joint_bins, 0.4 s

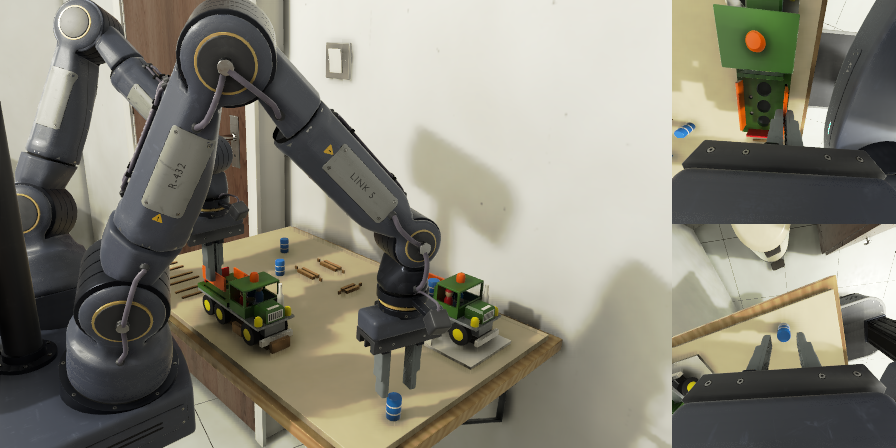R joints 25 15 -10 111 -20 44 -97, 344 -426 72, 0 0 -100, -97 26 0, 36. L joints -37 30 11 118 -25 50 -25, 294 -11 112, 0 0 -100, -100 1 0, 3. Torso joints 433. Base. Camera -162 -840 531, 64 69 -33, 74 -67 2

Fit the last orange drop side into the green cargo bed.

128 128 128 128 128 128 128 83 128 135 124 134 122 113 133 0 128 128 128 128
